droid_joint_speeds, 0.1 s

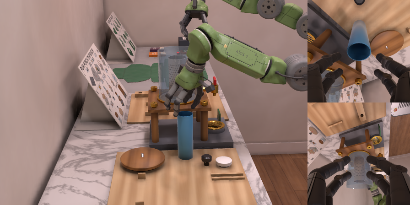R joints 15 38 65 13 101 -150 -107, 639 -197 339, 9 57 -82, -99 15 0, 31, tips 19 -24 146, 18 23 146, -18 24 146, -18 -24 147. L joints 8 10 59 49 59 -125 -84, 642 210 192, 31 -22 -93, 57 82 0, 69, tips 19 42 147, 18 -42 147, -18 -42 147, -18 42 147. Torso joints 824. Base. Camera 483 1518 697, 18 -92 -35, -98 -17 -4

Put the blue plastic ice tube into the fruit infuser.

[0.00, 0.00, 0.00, 0.00, 0.00, 0.00, 0.00, 0.75, 0.000, 0.000, 0.000, 0.000, 0.000, 0.000, 0.000, 0.000, 0.000, 0.000, 0.000, 0.000, 0.00, 0.00, -0.09, 0.02, -0.07, 0.11, -0.09, 0.46, 0.000, 0.000, 0.000, 0.000, 0.000, 0.000, 0.000, 0.000, 0.000, 0.000, 0.000, 0.000, 0.000, 0.000, 0.000, 0.00]
